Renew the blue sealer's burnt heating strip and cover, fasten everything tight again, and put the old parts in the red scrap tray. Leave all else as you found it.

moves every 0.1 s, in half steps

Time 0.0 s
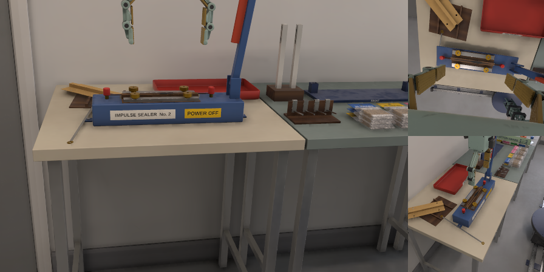C521 R476547544500600500598500520176e552388493

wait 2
R502500499
R503500501
R503500501 B500501500
hold
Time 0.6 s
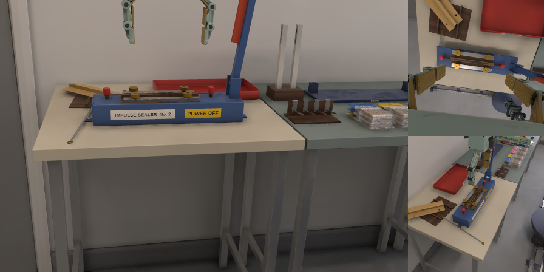C521 R476547544500600500598500520176e552388493

R502500499 B500502500
R504500500 B500502500
R505500502 B500503500
R505500502
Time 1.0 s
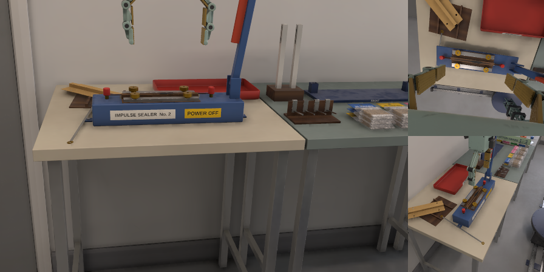C521 R476547544500600500598500520176e551387493

R505500502 B500503500
R505500502 B500503500
R505500502 B500504500
R507500501 B500503500
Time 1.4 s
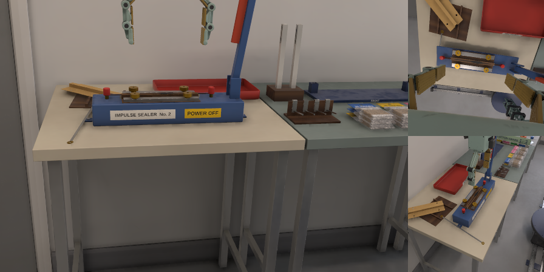C521 R476547544500600500598500520176e551387493

R509500500 B500504500
R510500502 B500504500
R510500502 B500505500
R510500502 B500505500
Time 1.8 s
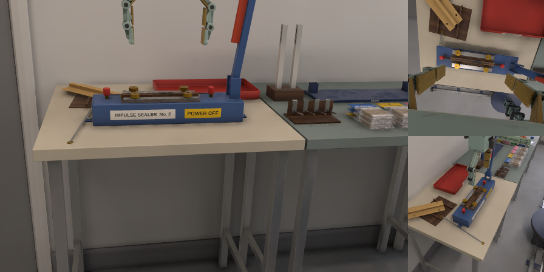C521 R476547544500600500598500520176e550386493

R508500503 B500505500
R508500503 B500505500
R511498504 B500506500
R513498503 B500506500
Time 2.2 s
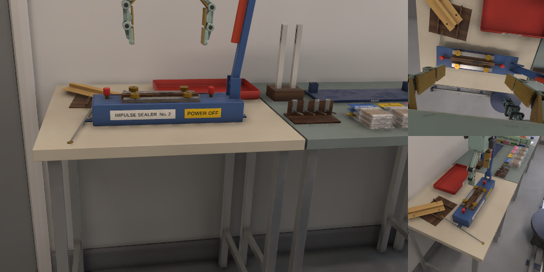C521 R476547544500600500598500520176e549385493

R514500502 B500506500
R514500502 B500506500
R512500501 B500507500
R512500501 B500508500
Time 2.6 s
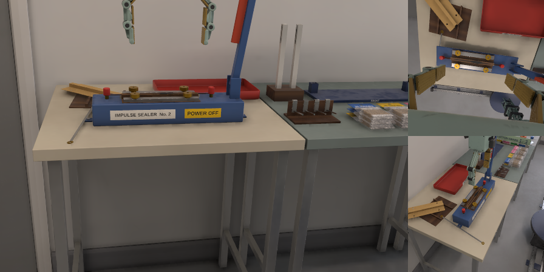C521 R476547544500600500598500520176e548384493

R514502502 B500508500
R517500503 B500508500
R518500505 B500507500
R518500505 B500508500
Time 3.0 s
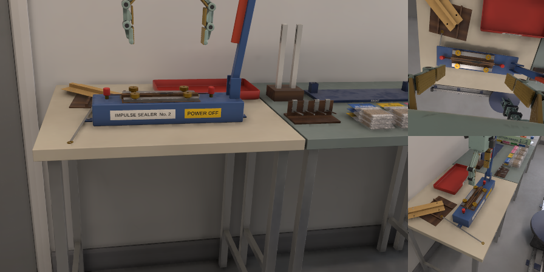C521 R476547544500600500598500520176e546383493

R517500503 B500508500
R515500504 B500509500
R517500503 B500509500
R518500505 B500510500
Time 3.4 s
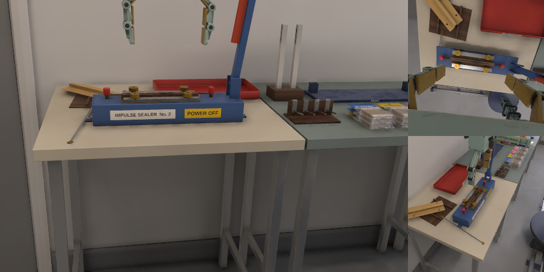C521 R476547544500600500598500520176e545382492

R520498504 B500510500
R520500504 B500510500
R520500504 B500510500
R520500504 B500510500
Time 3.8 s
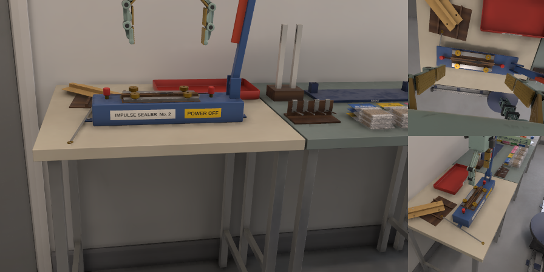C521 R476547544500600500598500520176e543380492

R521500503 B500510500
R522500505 B500511500
R522500505 B500511500
R522500505 B500512500
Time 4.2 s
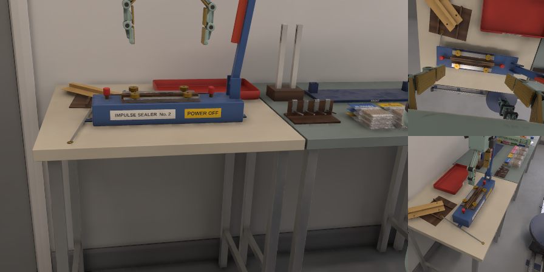C521 R476547544500600500598500520176e541379492

R522500505 B500512500
R522500505 B500512500
R522500505 B500512500
R525498505 B500512500
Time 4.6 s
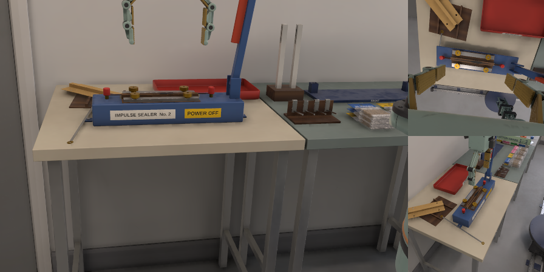C521 R476547544500600500598500520176e538377492

R525500505 B500512500
R527500505 B500513500
R524500504 B500513500
R524500504 B500513500
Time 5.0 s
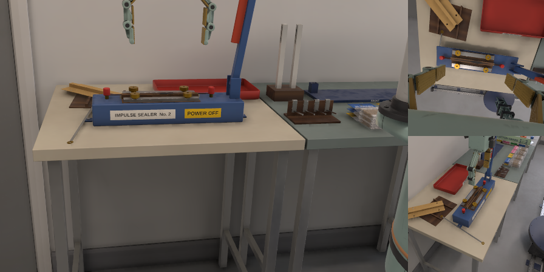C521 R476547544499600500598501520176e536375491

R527500505 B500513500
R528500506 B500514500
R528500506 B500514500
R527500505 B500514500
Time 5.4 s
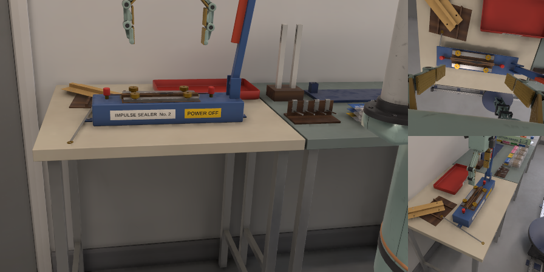C521 R476547544499600500598501520176e534374491

R529500504 B500514500
R529500505 B500514500
R528500506 B500515500
R528500506 B500515500
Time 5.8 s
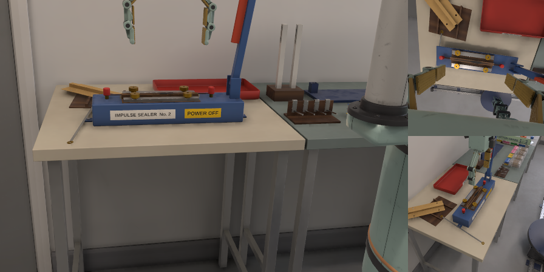C521 R476547544499600500598501520176e531372491

R529500504 B500515500
R532500506 B500515500
R530500507 B500515499
R529500505 B500515500
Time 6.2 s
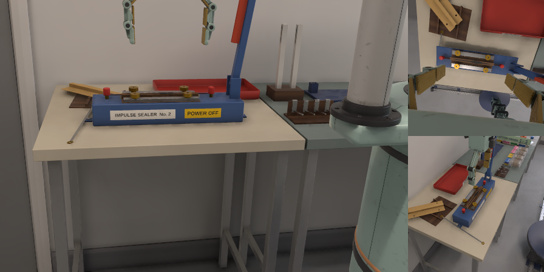C521 R476547545499600500598501520176e528371491

R531500505 B500516500
R529498505 B500516500
R530500507 B500516500
R532500506 B500516500
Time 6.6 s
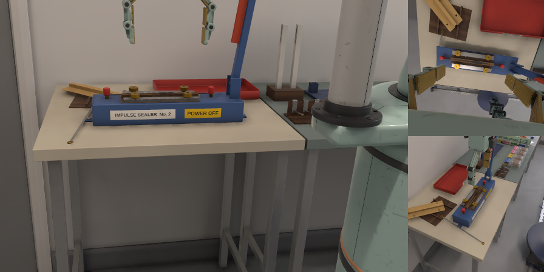C521 R476547545499600500598501520176e525370490

R532500506 B500516500
R532500506 B500517500
R534500506 B500517500
R533500504 B500517500
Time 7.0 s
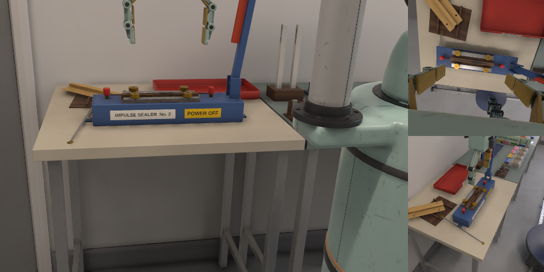C521 R476547545499600500598501520176e522368490

R532500506 B500516500
R533500508 B500516500
R533500508 B500517500
R534500506 B500518500
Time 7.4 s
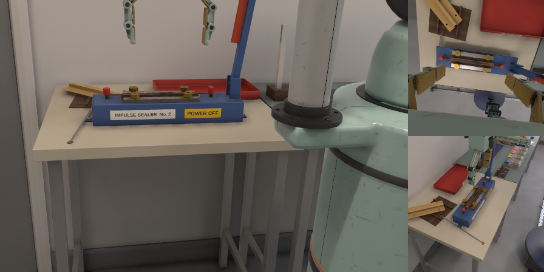C521 R477547545499600500598501520176e519367490

R534500506 B500518500
R534500506 B500517500
R534500506 B500517500
R537500506 B500517500
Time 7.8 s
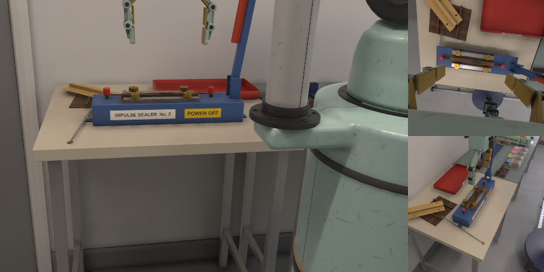C521 R476547544499600500598501520176e516366489

R535500507 B500518500
R535500507 B500518500
R534500506 B500518500
R534500506 B500518500
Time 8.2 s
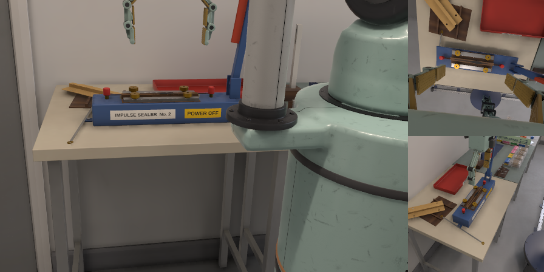C521 R476547545499600500598501520176e513365489

R534500506 B500518500
R535500507 B500518500
R538500508 B500518500
R537500506 B500518500
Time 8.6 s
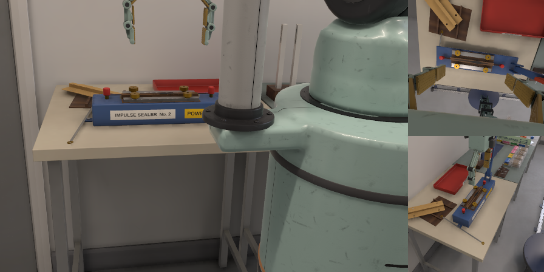C521 R476547545499600500598501520176e510364488

R535500507 B500518500
R535500507 B500518499
R537500506 B500518500
R537500506 B500518500
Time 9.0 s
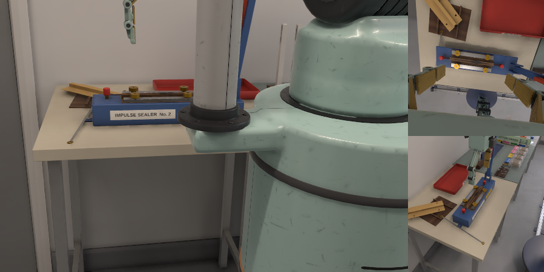C521 R477547545499600500598501520176e507363488

R535500507 B500519500
R537500506 B500519500
R537500506 B500518500
R537500506 B500518500
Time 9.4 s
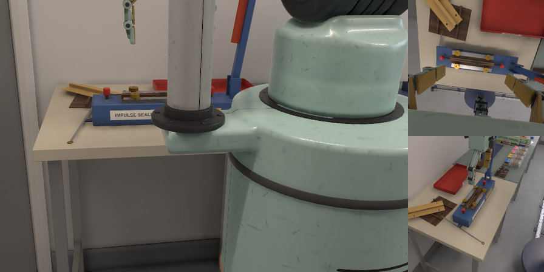C521 R477547545499600500598501520176e503363488

R537500506 B500518500
R534500506 B500519500
R537500506 B500519500
R538500508 B500519500
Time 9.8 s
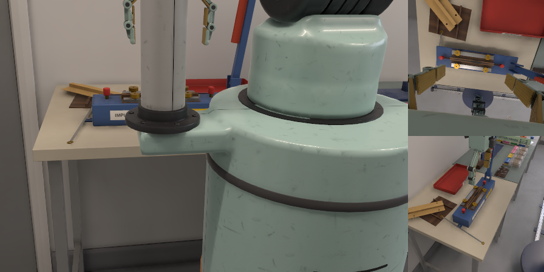C521 R477547545499600500598501520176e500362487

R535500507 B499518500
R535498507 B499518500
R536498505 B500518500
R538500508 B501518500
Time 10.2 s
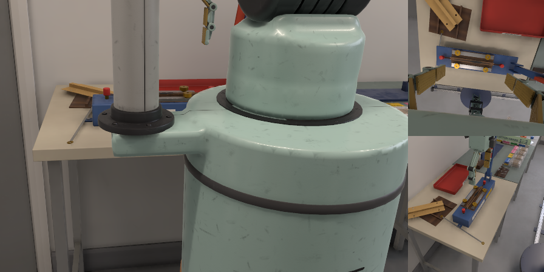C521 R477547544499600500598501520176e497361486

R537500506 B500518500
R535502507 B499518500
R536500505 B500519500
R535500507 B501519500
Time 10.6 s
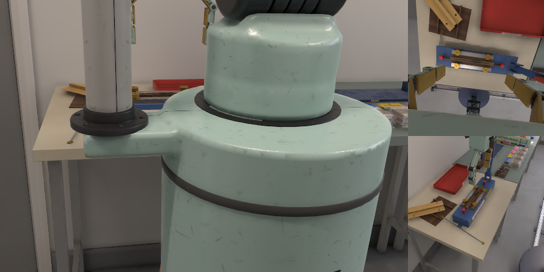C521 R477547544499600500598501520176e494361486

R537500506 B500518500
R537500506 B499518500
R537500506 B500518500
R535500507 B501518500
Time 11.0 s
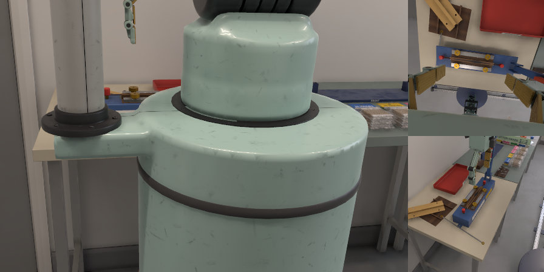C521 R477547544499600500598501520176e491361485

R535500507 B500518500
R534500506 B499518500
R534500506 B500518500
R535502507 B501517500
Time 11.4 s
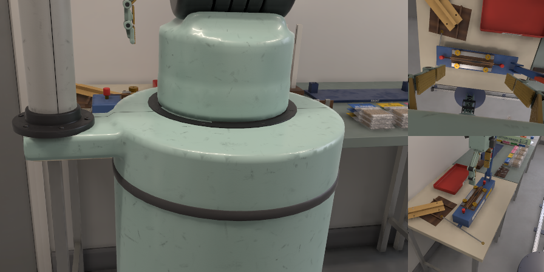C521 R477547544499600500598501520176e488361485

R535500507 B500517499
R534500506 B499517500
R534500506 B500518500
R533500508 B500518500
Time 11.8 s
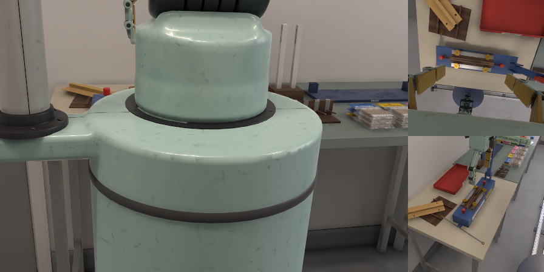C521 R477547544499600500598501520176e485361484

R532500506 B500517500
R535498503 B500517500
R533502508 B500517500
R532500506 B500517500
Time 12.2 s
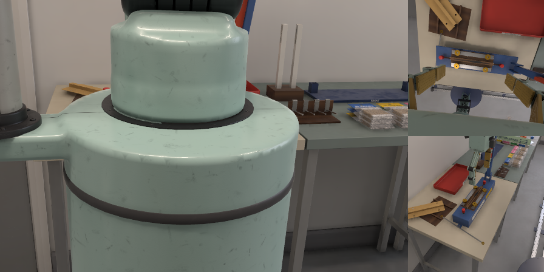C521 R477547544499600500598501520176e482362483

R533500508 B500516500
R532500506 B500516500
R532500506 B500516500
R532500506 B500516500
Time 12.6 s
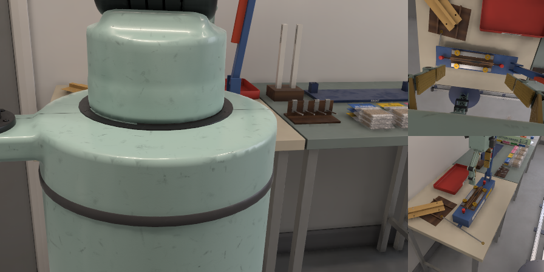C521 R477547545499600500598501520176e479362483

R531500505 B500516500
R531500505 B500516500
R529500505 B500516500
R531500505 B500516500
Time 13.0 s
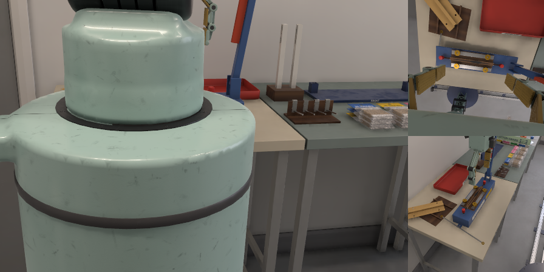C521 R477547545499600500598501520176e477362482

R531500505 B500516500
R531500505 B500515500
R529500505 B500515500
R529500505 B500515500
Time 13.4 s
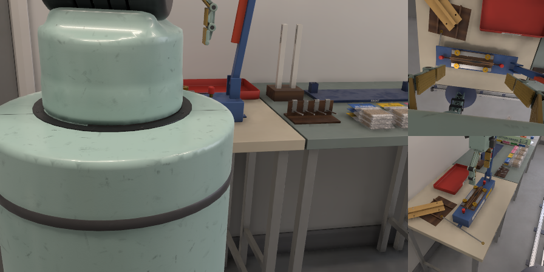C521 R477547544499600500598501520176e474363481

R528500506 B500515500
R528500506 B500514500
R529500505 B500514500
R529500505 B500514500
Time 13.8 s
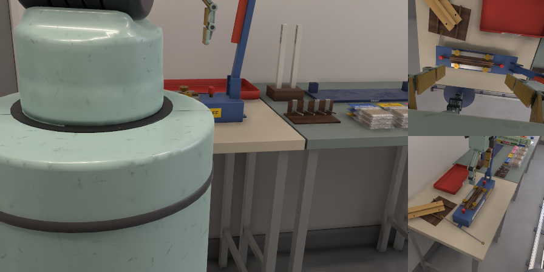C521 R477547545500600500598500520176e472363481

R527500505 B500514500
R527500505 B500514500
R527500505 B500514500
R525500505 B500514500
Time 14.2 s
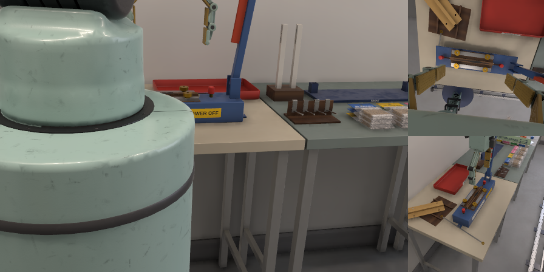C521 R477547544500600500598500520176e469364480

R525500505 B500513500
R527500505 B500513500
R527500505 B500513500
R524500504 B500512500
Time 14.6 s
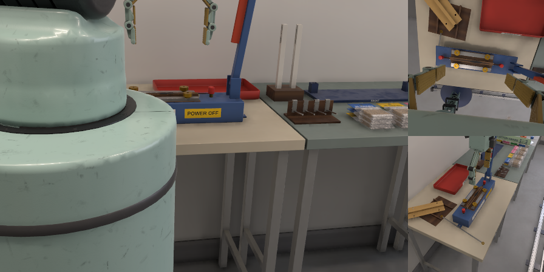C521 R477547544500600500598500520176e467365479

R522500505 B500512500
R524500504 B500512499
R522500505 B500512499
R522500505 B500512500
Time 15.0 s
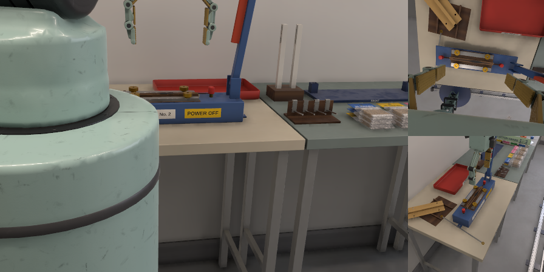C521 R477547544500600500598500520176e465365479

R522500505 B499511500
R522500505 B499511500
R524500504 B500511500
R519502506 B501511500
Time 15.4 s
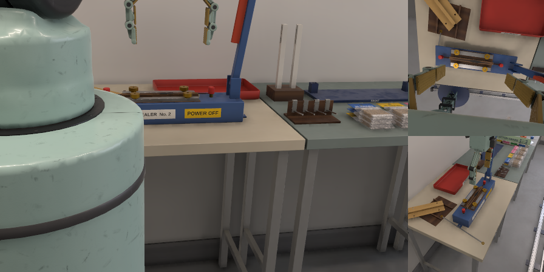C521 R477547544500600500598500520176e463366478

R519500502 B500510500
R520500504 B499510500
R521500501 B500510500
R518500505 B501510500
